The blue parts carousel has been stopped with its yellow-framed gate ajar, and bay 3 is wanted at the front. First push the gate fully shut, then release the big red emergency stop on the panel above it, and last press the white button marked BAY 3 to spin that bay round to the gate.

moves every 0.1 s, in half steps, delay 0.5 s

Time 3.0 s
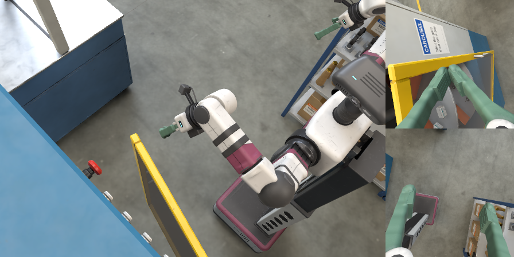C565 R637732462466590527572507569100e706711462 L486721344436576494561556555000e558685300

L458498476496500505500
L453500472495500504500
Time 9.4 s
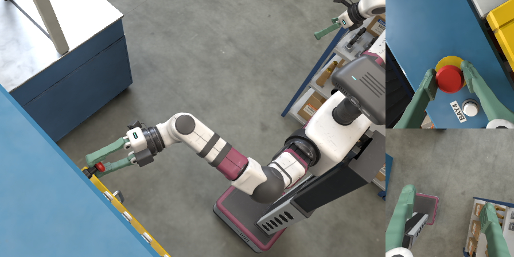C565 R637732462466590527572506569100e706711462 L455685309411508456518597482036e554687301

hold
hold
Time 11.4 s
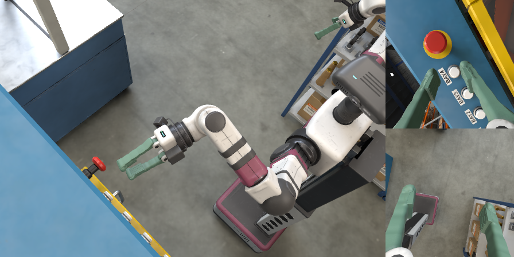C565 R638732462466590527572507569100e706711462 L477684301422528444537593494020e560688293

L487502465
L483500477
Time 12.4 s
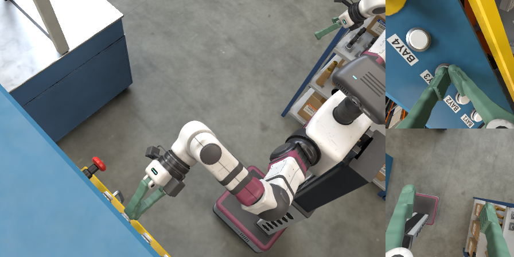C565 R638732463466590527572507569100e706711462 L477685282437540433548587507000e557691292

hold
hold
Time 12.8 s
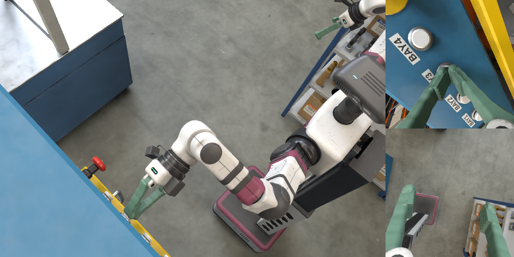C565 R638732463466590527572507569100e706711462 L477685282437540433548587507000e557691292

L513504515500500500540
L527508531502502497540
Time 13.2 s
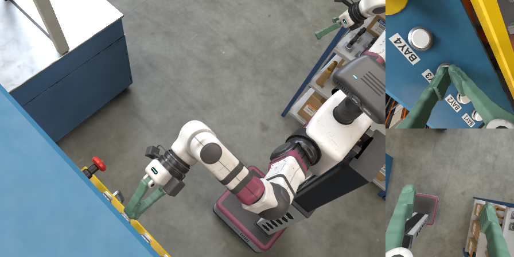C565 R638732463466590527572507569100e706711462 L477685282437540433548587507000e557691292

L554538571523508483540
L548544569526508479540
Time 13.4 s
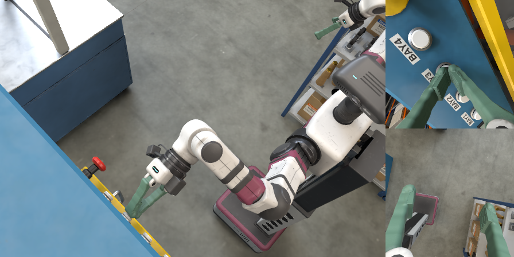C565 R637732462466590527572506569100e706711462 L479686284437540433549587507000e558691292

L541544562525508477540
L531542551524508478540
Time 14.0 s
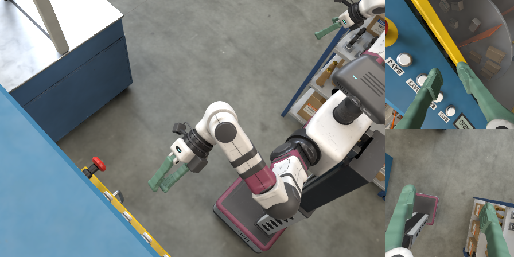C565 R638732462466590527572507569100e706711462 L494697305442564450564574520038e562687293

L502500504
hold
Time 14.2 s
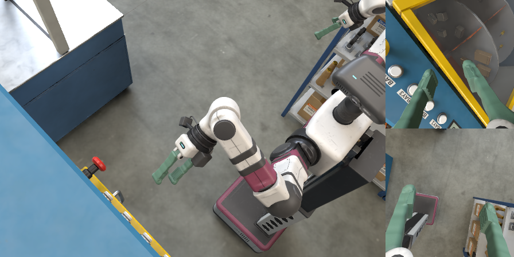C565 R637732462466590527572506569100e706711462 L496700308444570455568569523051e563687293

hold
hold
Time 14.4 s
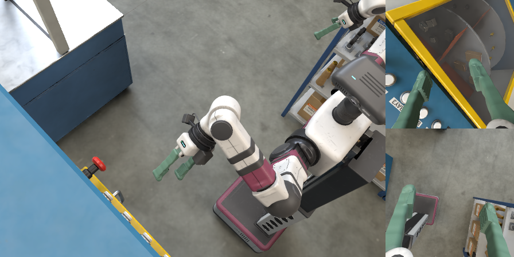C565 R637732462466590527572506569100e706711462 L498702310447574458571566525074e563687294

hold
hold
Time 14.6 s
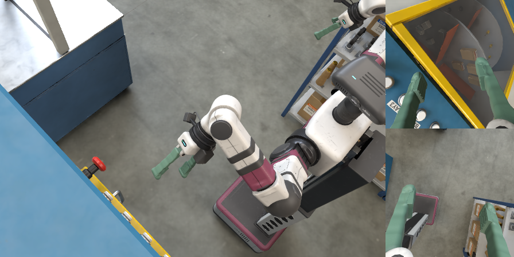C565 R638732462466590527572507569100e706711462 L498702311447574459571566525092e563687293

hold
hold
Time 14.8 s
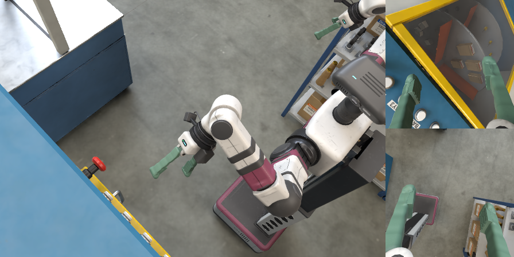C565 R637732462466590527572507569100e706711462 L498702311447574459571566525100e563687293

hold
hold
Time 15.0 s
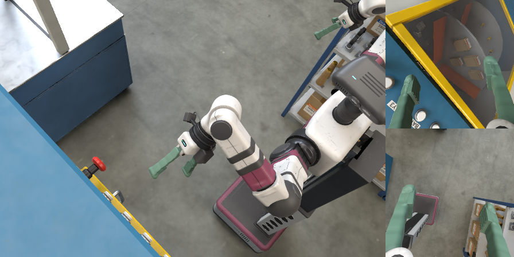C565 R637732462466590527572506569100e706711462 L498702311447574459571566525100e562687293

hold
hold
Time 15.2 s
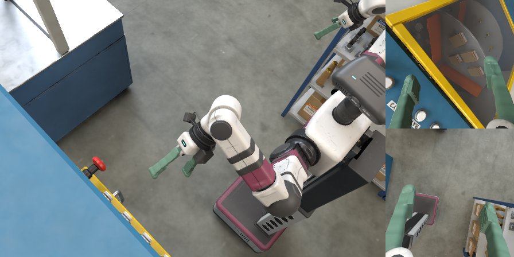C565 R637732462466590527572506569100e706711462 L498702311447574459571566525100e562687293

hold
hold
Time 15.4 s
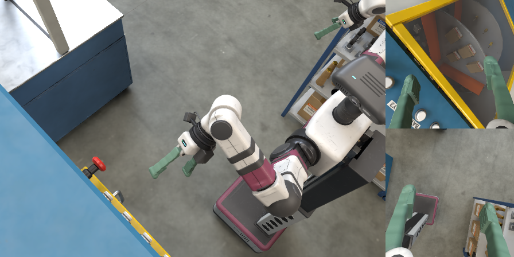C565 R637732462466590527572507569100e706711462 L498702311447574459571566525100e562687293

hold
hold
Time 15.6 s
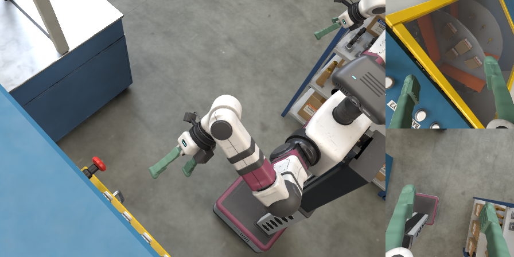C565 R637732462466590527572506569100e706711462 L498702311447574459571566525100e562687293

hold
hold
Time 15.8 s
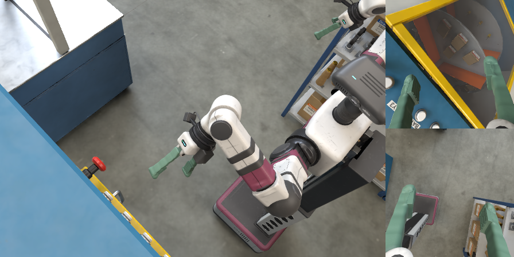C565 R637732462466590527572506569100e706711462 L498702311447574459571566525100e562687293

hold
hold
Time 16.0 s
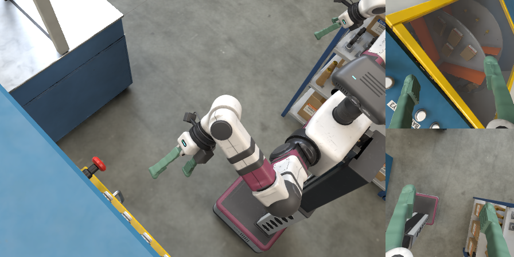C565 R637732462466590527572506569100e706711462 L498702311447574459571566525100e562687293

hold
hold
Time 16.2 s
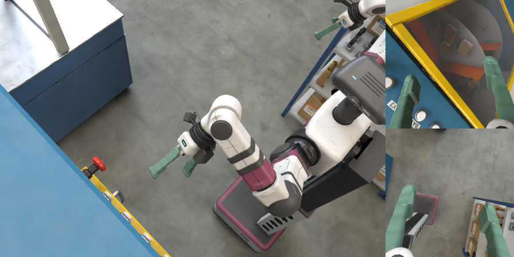C565 R637732462466590527572507569100e706711462 L498702311447574459571566525100e562687293

hold
hold
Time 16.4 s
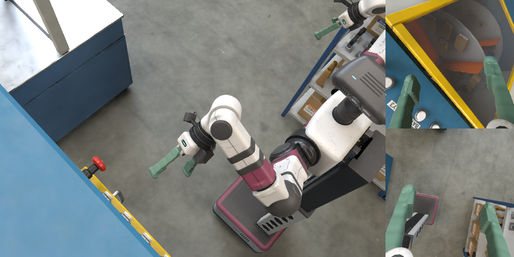C565 R637732462466590527572506569100e706711462 L498702311447574459571566525100e562687293

hold
hold
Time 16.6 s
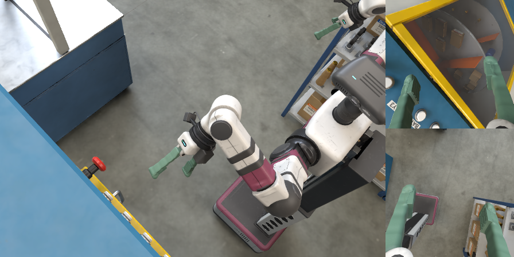C565 R637732462466590527572506569100e706711462 L498702311447574459571566525100e562687293

hold
hold
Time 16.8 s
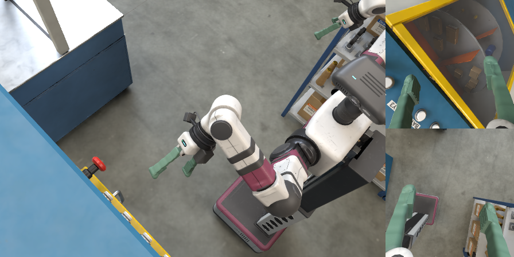C565 R637732462466590527572507569100e706711462 L498702311447574459571566525100e562687293

hold
hold
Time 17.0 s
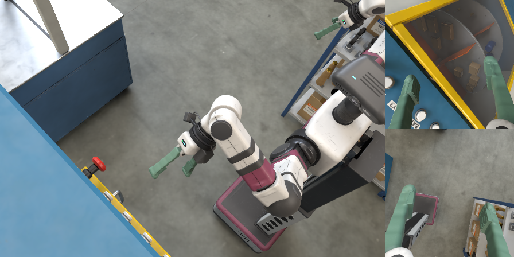C565 R637732462466590527572506569100e706711462 L498702311447574459571566525100e562687293

hold
hold
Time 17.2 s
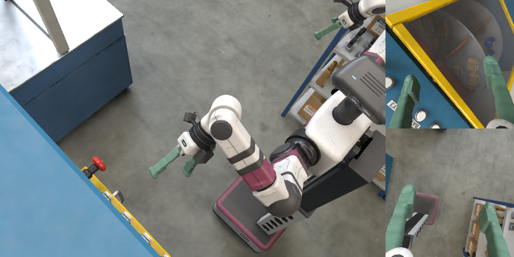C565 R637732462466590527572506569100e706711462 L498702311447574459571566525100e562687293

hold
hold
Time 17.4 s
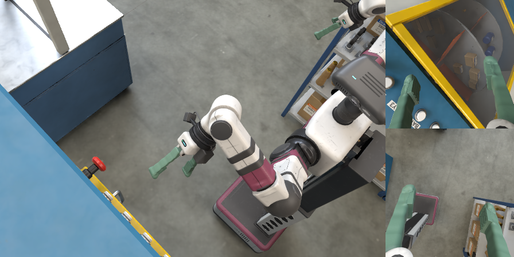C565 R637732462466590527572506569100e706711462 L498702311447574459571566525100e562687293

hold
hold
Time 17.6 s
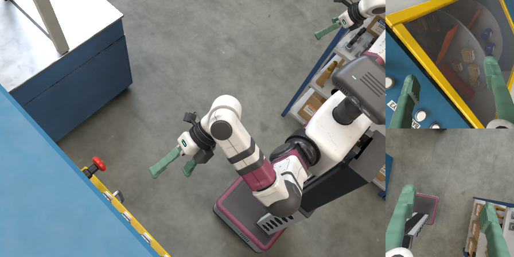C565 R637732462466590527572506569100e706711462 L498702311447574459571566525100e562687293

hold
hold
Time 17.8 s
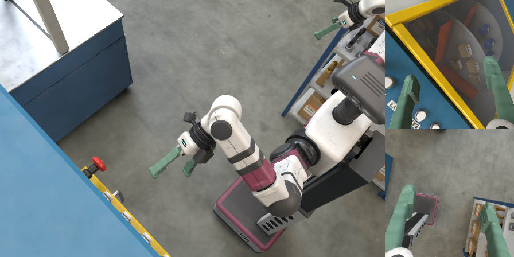C565 R637732462466590527572506569100e706711462 L498702311447574459571566525100e562687293

hold
hold
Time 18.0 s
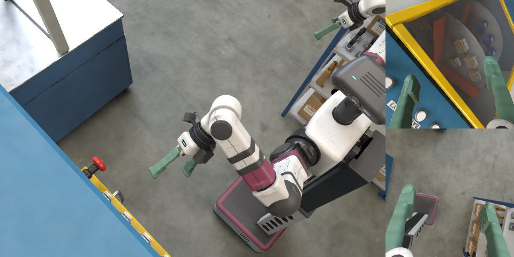C565 R637732462466590527572506569100e706711462 L498702311447574459571566525100e562687293

hold
hold
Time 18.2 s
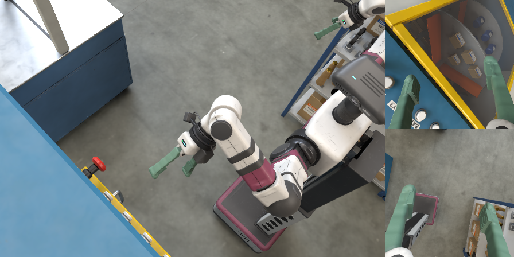C565 R637732462466590527572506569100e706711462 L498702311447574459571566525100e562687293

hold
hold
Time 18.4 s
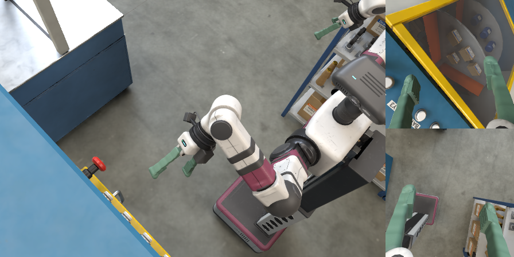C565 R637732462466590527572506569100e706711462 L498702311447574459571566525100e562687293

hold
hold
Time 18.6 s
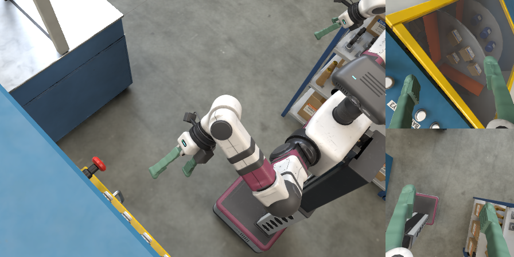C565 R637732462466590527572506569100e706711462 L498702311447574459571566525100e562687293

hold
hold
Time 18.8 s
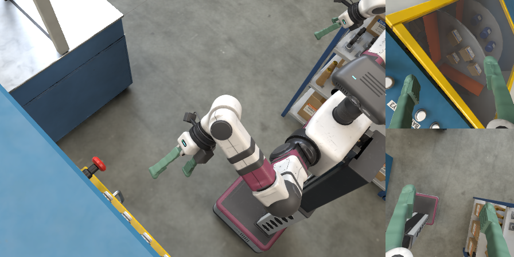C565 R637732462466590527572506569100e706711462 L498702311447574459571566525100e562687293

hold
hold
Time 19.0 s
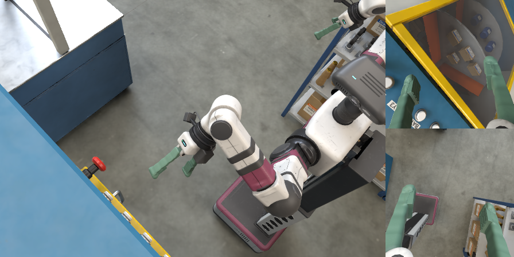C565 R637732462466590527572506569100e706711462 L498702311447574459571566525100e562687293

hold
hold
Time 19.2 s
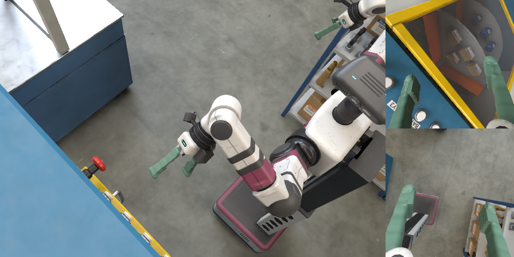C565 R637732462466590527572506569100e706711462 L498702311447574459571566525100e562687293

done
